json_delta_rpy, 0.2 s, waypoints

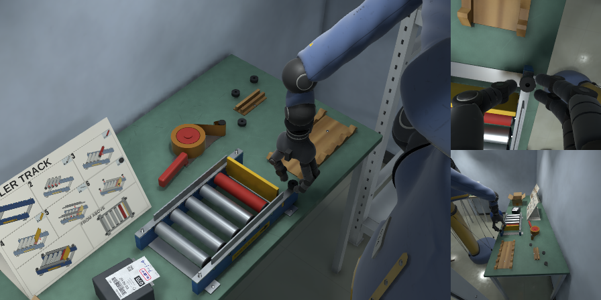R 330 -611 101, -1 0 -100, -92 39 0, 29, tips 0 -26 176, 15 25 178, -15 26 178. Base. Camera 281 603 1460, 14 -68 -72, -98 -20 1

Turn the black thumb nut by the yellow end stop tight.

{"arm": {"position": {"x": -0.3, "y": 1.8, "z": -1.5}, "rotation": {"roll": 0.6, "pitch": 0.0, "yaw": 24.3}, "thumb": {"thumb_x": 0.0, "thumb_y": -0.1, "thumb_z": 0.0}, "index": {"index_x": 0.0, "index_y": -0.1, "index_z": 0.1}, "middle": {"middle_x": 0.0, "middle_y": -0.1, "middle_z": 0.1}}, "base": {"forward": 0.0, "left": 0.1, "turn_left": 0.0}}
